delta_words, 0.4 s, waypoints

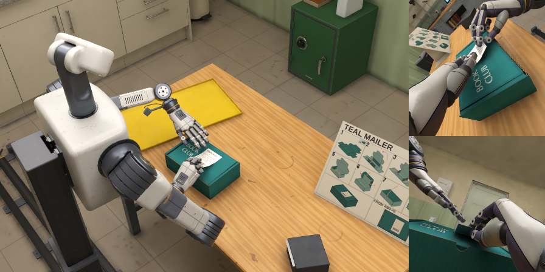R -119 1397 1360, 45 39 81, 40 -89 21, 0, tips 15 43 124, 25 52 125, 7 55 124, -10 43 56, -22 42 51. L -163 1414 1500, 11 99 -8, -69 14 71, 30, tips 55 -104 74, 27 -144 97, 4 -154 102, -18 -145 98, -40 -123 85. Base. Camera 1500, -4 68 73, 100 6 0

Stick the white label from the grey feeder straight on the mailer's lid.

R right 0 tipaway 0t502514495i497491496m499494497r500500500l500500500 L right 18 down 30 near 20 tipaway 0t500500500i501501500m500500500r500500500l500500499 B500500500
